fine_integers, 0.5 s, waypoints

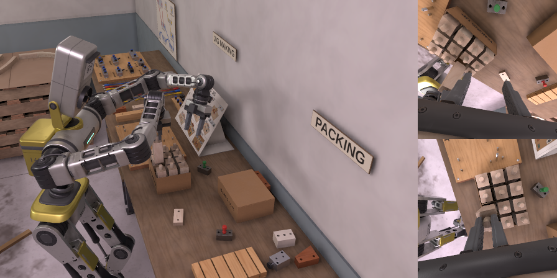R 324 177 247, -9 23 -97, 92 38 0, 15. L 472 213 269, -22 -29 -93, 80 -60 0, 58. Base. Camera 670 -1253 1136, -7 85 -53, 100 9 0
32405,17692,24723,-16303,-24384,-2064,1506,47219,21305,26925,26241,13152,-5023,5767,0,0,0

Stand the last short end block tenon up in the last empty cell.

32221,17550,18539,-16210,-24446,-1872,7,47217,21299,26922,26244,13162,-5016,5767,1,4,2
